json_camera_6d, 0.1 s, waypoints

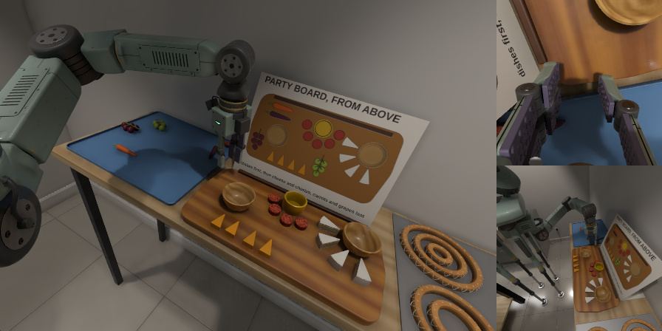R -53 -21 598, -12 76 64, -68 40 -61, 38. Base. Camera 435, 16 -80 -58
{"arm": {"position": [-0.053, -0.021, 0.598], "rotation": [0.720, 0.510, -0.471, -0.684, 0.404, -0.608], "gripper": 0.038}, "base": [0.000, 0.000, 0.000]}

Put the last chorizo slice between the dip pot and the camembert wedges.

{"arm": {"position": [-0.079, -0.066, 0.654], "rotation": [0.745, 0.498, -0.443, -0.656, 0.426, -0.623], "gripper": 0.038}, "base": [-0.001, 0.001, 0.000]}
